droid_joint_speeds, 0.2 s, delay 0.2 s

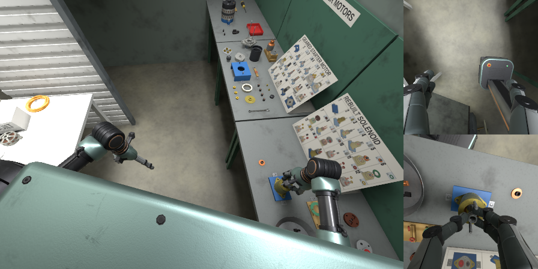R joints -7 16 100 16 -90 -30, 390 -316 908, 4 1 -100, 83 55 4, 6, tips 0 -12 145, 12 11 147, -12 12 146. L joints -27 44 123 38 -88 113, 293 359 979, 0 0 -100, 0 -100 0, 126, tips 0 75 145, 12 -74 147, -12 -74 147. Torso joints 915. Base. Camera 117 17 1660, 49 12 -86, 25 -97 0

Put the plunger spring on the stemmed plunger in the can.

[0.01, -0.01, -0.05, -0.01, 0.04, -0.02, 1.00, 0.000, -0.006, 0.005, 0.000, 0.000, 0.000, 0.000, 0.005, 0.003, 0.00, 0.00, 0.00, 0.00, 0.00, 0.00, 0.00, 0.000, 0.000, 0.000, 0.000, 0.000, 0.000, 0.000, 0.000, 0.000, 0.000, 0.000, 0.000, 0.00]
